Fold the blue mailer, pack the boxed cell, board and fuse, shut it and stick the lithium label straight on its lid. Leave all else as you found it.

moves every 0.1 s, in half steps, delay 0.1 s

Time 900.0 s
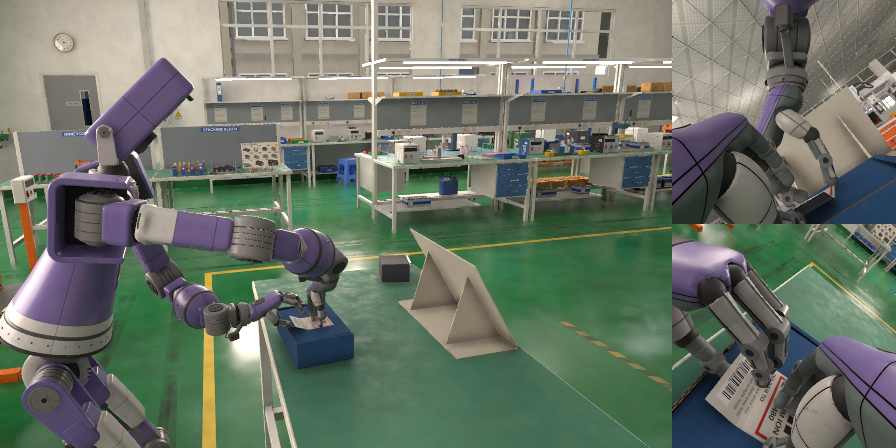C514 R484648574503600491465509593028t515524624i522566624m504568624r487570622e455568503 L469646573577557529447582480027t515476624i521434625m504434625r487433622e366628607

Ri499507502 L467496486
Ri499508502m499504502 L471498486t500501500
Ri498509502 L480498491t500499500
Lt500499501
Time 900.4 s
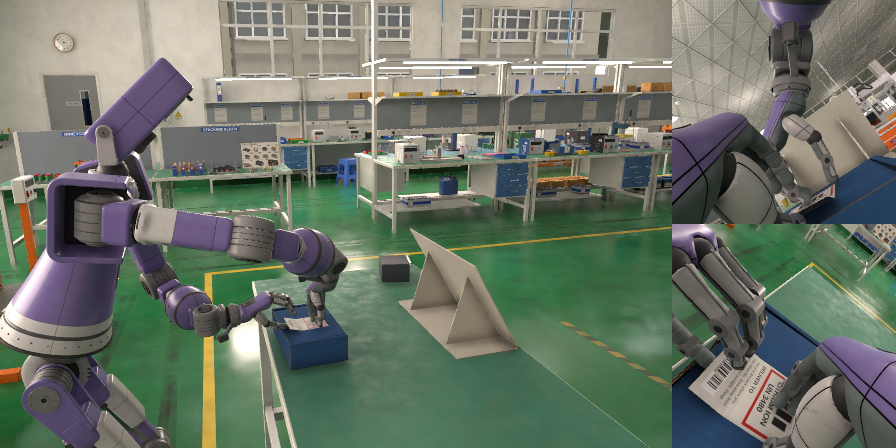C514 R484648574503600491465509593029t515524624i521567625m504569625r487570622e455568502 L463645570577557529447582480028t515476624i521433625m504434625r487433622e361629606

Ri499509502 Lt499499501
Ri499509502 L502500501t499499500
Rm500503501 Lt500498500
Ri500510501 Lt500498500
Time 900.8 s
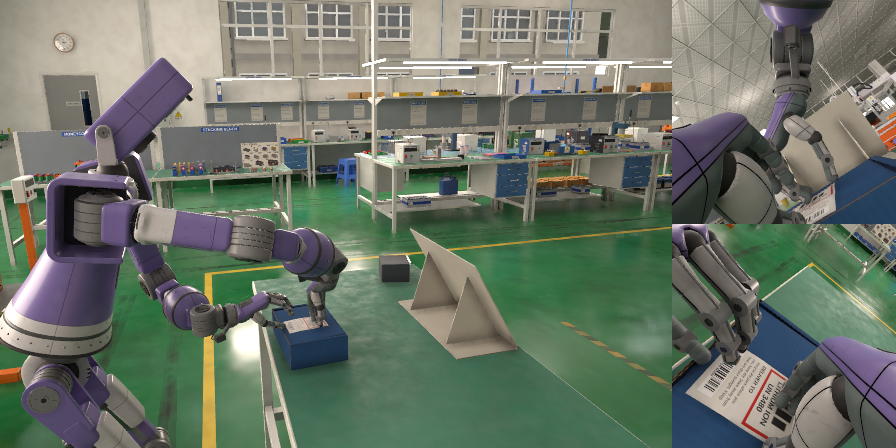C514 R484648574503600492466509593030t515524624i520568625m504570625r487570622e455568502 L462645570577557529447582480027t515475625i521433625m504434625r487433622e361630606

Lt500498500
L506500502e506496506
Ri500510502
hold
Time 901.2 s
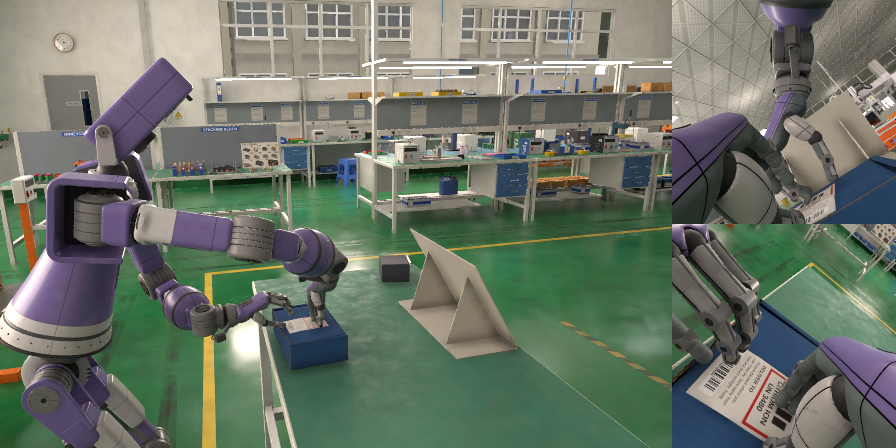C514 R484648574503600492466509593031t515524624i521569625m504570625r487570622e455568502 L462645570577557529447582480024t515473625i521433625m504434625r487433622e361629607

Ri500510502
hold
Ri501511502 L498502499
Rm500502501 L492502497
L487500495
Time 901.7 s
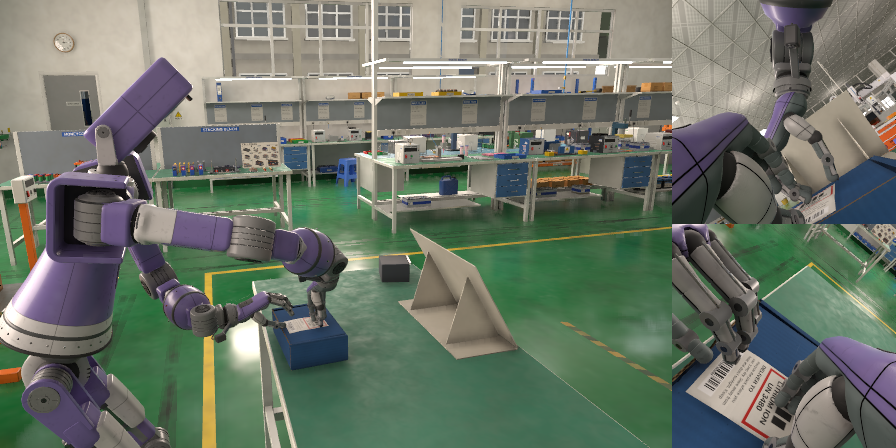C514 R485648574503600492466509593031t515524624i521569625m504571625r487570622e455568502 L462645570577557529446582480024t515473625i521433625m504434625r487433622e361629607

L485500495
Ri500511501m500501501 L489502496
Ri500512501
hold
